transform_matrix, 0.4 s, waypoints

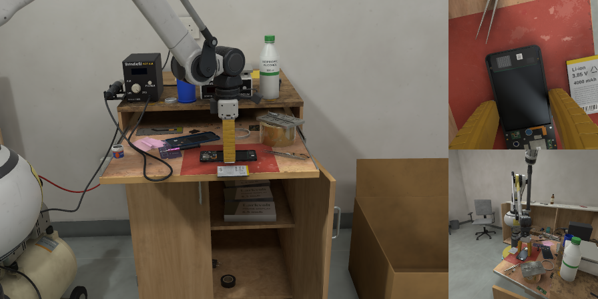R 664 -90 758, 0 0 -100, -71 -71 0, 68. Camera -131 -864 1212, 66 66 -37, 70 -72 -3
matrix: 0.705 -0.709 0.000 0.664 -0.709 -0.705 -0.002 -0.090 0.001 0.001 -1.000 0.758; gripper: 0.068

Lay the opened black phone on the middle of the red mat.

matrix: 0.711 -0.704 0.001 0.664 -0.704 -0.711 -0.002 -0.090 0.002 0.000 -1.000 0.755; gripper: 0.083
